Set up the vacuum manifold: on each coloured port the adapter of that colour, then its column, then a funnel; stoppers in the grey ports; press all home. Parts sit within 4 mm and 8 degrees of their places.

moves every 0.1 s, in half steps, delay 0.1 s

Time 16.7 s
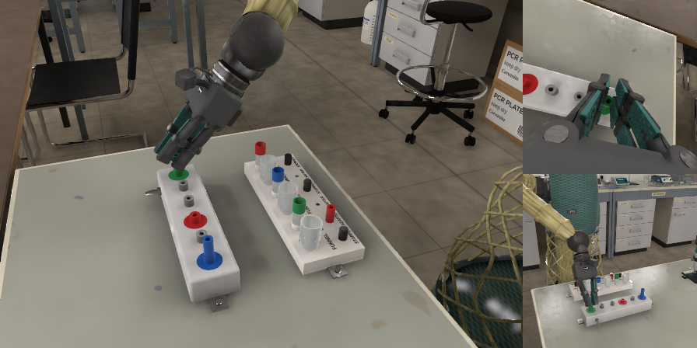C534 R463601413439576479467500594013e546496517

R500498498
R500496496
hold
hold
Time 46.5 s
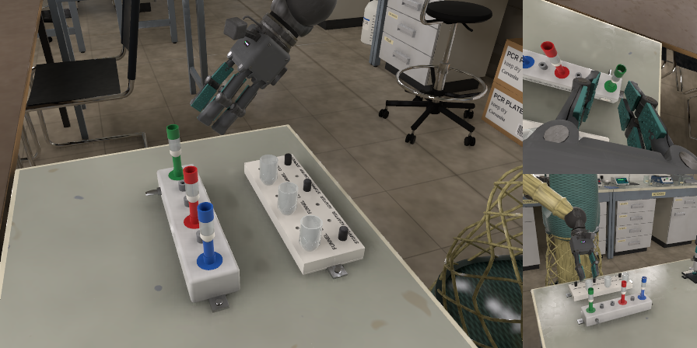C534 R483583416435573477467500594041e555479525

R580554500
R568558498
R540560500500500498500
R516558499
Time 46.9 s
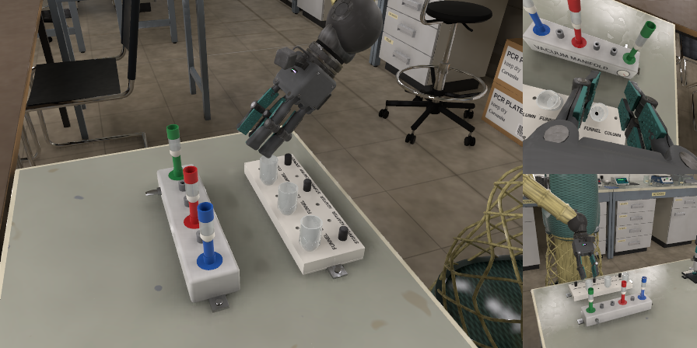C534 R501595416436573478467500594041e552483525

R504548500
R500534500
R500516498
hold
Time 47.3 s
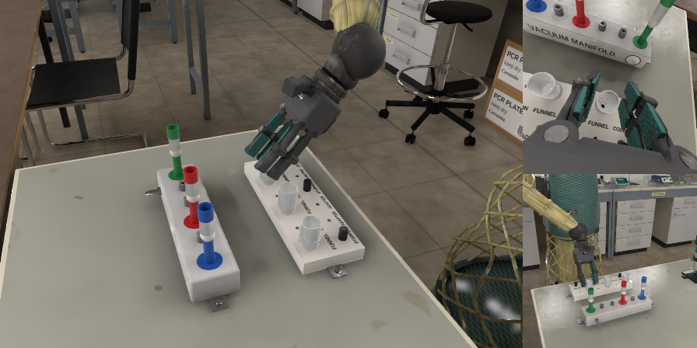C534 R503605416436574478467500594041e549491524

hold
hold
R500500500500500500485
hold
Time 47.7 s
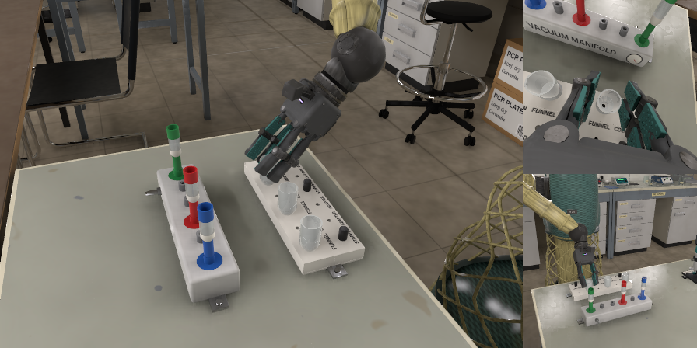C534 R503606416436574478467500594040e549491524

hold
hold
R502490500
R502470500500500500493
